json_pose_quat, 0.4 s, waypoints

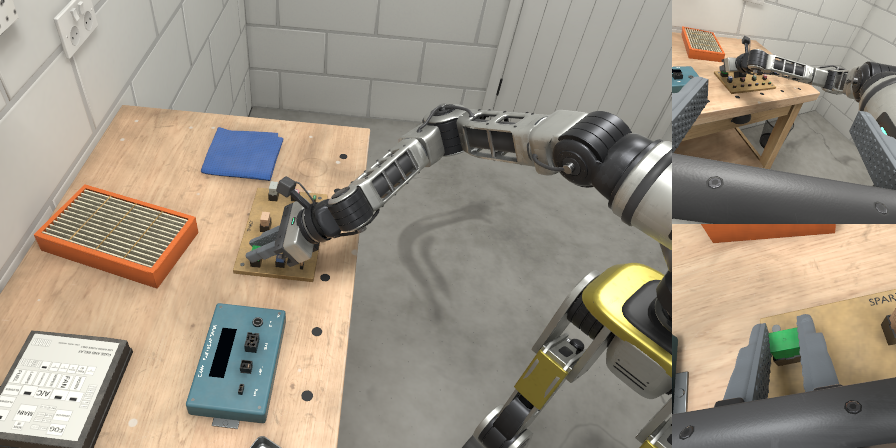R 449 -562 927, 56 -56 -61, -71 -71 0, 21. L 274 84 1236, 4 -100 -7, -99 -4 13, 110. Camera 802 54 1714, -46 -53 -71, -78 63 4
{"right": {"position": [0.449, -0.562, 0.927], "rotation": [0.168, 0.827, -0.345, 0.411], "gripper": 0.021}, "left": {"position": [0.274, 0.084, 1.236], "rotation": [0.504, 0.558, -0.473, 0.459], "gripper": 0.110}}

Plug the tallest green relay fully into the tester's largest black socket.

{"right": {"position": [0.450, -0.560, 0.966], "rotation": [0.175, 0.822, -0.341, 0.421], "gripper": 0.000}, "left": {"position": [0.273, 0.085, 1.236], "rotation": [0.504, 0.557, -0.473, 0.460]}}
